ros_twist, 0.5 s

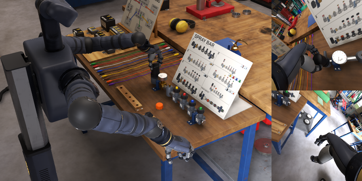R 338 -467 982, 1 1 -100, 98 -18 0, 48, tips 15 15 125, 24 78 125, 6 78 126, -10 40 66, -21 39 59. L 613 206 979, 0 0 -100, -94 -35 0, 41, tips 15 -18 125, 24 -74 126, 6 -74 126, -10 -40 66, -21 -39 59. Base. Camera -232 -1348 1985, 35 76 -55, 89 -45 -5

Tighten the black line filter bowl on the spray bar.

right_twist: {linear: {x: 0.000, y: 0.000, z: 0.000}, angular: {x: 0.00, y: 0.00, z: 0.00}}
right_gripper: {position: 0.048}
right_thumb: {thumb_x: 0.000, thumb_y: 0.000, thumb_z: 0.000}
right_index: {index_x: 0.000, index_y: 0.000, index_z: 0.000}
right_middle: {middle_x: 0.000, middle_y: 0.000, middle_z: 0.000}
right_ring: {ring_x: 0.000, ring_y: 0.000, ring_z: 0.000}
right_little: {little_x: 0.000, little_y: 0.000, little_z: 0.000}
left_twist: {linear: {x: 0.000, y: -0.001, z: -0.002}, angular: {x: -0.01, y: 0.01, z: -1.73}}
left_gripper: {position: 0.025}
left_thumb: {thumb_x: 0.000, thumb_y: -0.024, thumb_z: -0.006}
left_index: {index_x: -0.001, index_y: 0.012, index_z: -0.004}
left_middle: {middle_x: 0.000, middle_y: 0.013, middle_z: -0.004}
left_ring: {ring_x: 0.000, ring_y: 0.000, ring_z: -0.010}
left_little: {little_x: 0.001, little_y: -0.003, little_z: -0.007}
cmd_vel: {linear: {x: 0.000, y: 0.000}, angular: {z: 0.000}}
